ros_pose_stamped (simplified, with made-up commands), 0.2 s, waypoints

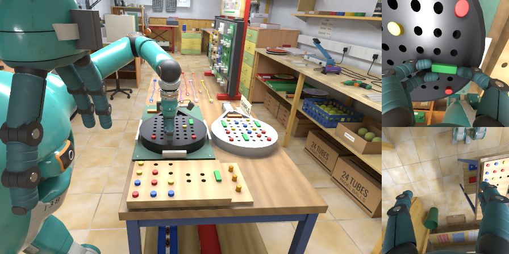R 352 -262 310, 0 0 -100, 0 100 0, 126, tips 0 -75 146, 12 74 147, -12 74 147. L 395 262 38, 0 1 -100, 15 -99 -1, 36, tips 0 29 128, 12 -31 131, -12 -19 127. Base. Camera 485 -477 445, -2 90 -44, 100 4 4
right_pose: {position: {x: 0.3524, y: -0.2623, z: 0.3095}, orientation: {x: 0.000, y: 1.000, z: 0.000, w: 0.001}}
right_gripper: {position: 0.1261}
right_thumb: {thumb_x: 0.0000, thumb_y: -0.0749, thumb_z: 0.1456}
right_index: {index_x: 0.0115, index_y: 0.0736, index_z: 0.1467}
right_middle: {middle_x: -0.0115, middle_y: 0.0736, middle_z: 0.1467}
left_pose: {position: {x: 0.3954, y: 0.2624, z: 0.0378}, orientation: {x: -0.997, y: -0.076, z: 0.000, w: 0.005}}
left_gripper: {position: 0.0363}
left_thumb: {thumb_x: 0.0000, thumb_y: 0.0287, thumb_z: 0.1281}
left_index: {index_x: 0.0115, index_y: -0.0307, index_z: 0.1306}
left_middle: {middle_x: -0.0115, middle_y: -0.0188, middle_z: 0.1272}
base: {forward: 0.0000, left: 0.0000, turn_left: 0.000}

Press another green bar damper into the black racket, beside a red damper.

right_pose: {position: {x: 0.3529, y: -0.2619, z: 0.3092}, orientation: {x: 0.000, y: 1.000, z: 0.000, w: 0.000}}
left_pose: {position: {x: 0.3954, y: 0.2634, z: 0.0428}, orientation: {x: -0.997, y: -0.076, z: 0.002, w: 0.004}}
left_gripper: {position: 0.0515}
left_thumb: {thumb_x: 0.0000, thumb_y: 0.0337, thumb_z: 0.1291}
left_index: {index_x: 0.0115, index_y: -0.0377, index_z: 0.1386}
left_middle: {middle_x: -0.0115, middle_y: -0.0348, middle_z: 0.1302}
